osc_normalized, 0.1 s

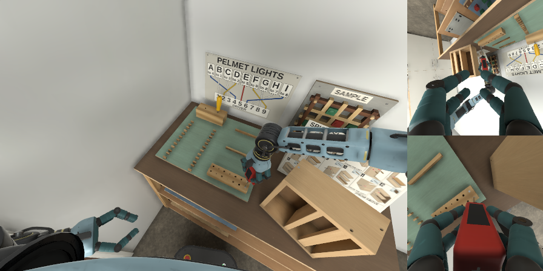R 435 -142 202, -3 -1 -100, -82 -57 3, 33, tips 20 -23 129, 19 27 130, -19 23 130, -19 -25 131. L 181 220 293, 42 -81 -41, 91 39 17, 18, tips 19 17 131, 19 -17 131, -19 -17 131, -19 16 131. Base. Head 8 52. Camera 126 12 806, 61 8 -79, 14 -99 0

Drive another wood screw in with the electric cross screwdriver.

[-0.001, -0.002, 0.038, 0.000, 0.000, 0.000, 0.67, 0.000, 0.000, 0.000, 0.000, 0.000, 0.000, 0.000, 0.000, 0.000, 0.000, 0.000, 0.000, 0.000, 0.000, 0.000, 0.000, 0.000, 0.000, 0.68, 0.000, 0.000, 0.000, 0.000, 0.000, 0.000, 0.000, 0.000, 0.000, 0.000, 0.000, 0.000, 0.000, 0.000, 0.000, 0.000, 0.000]
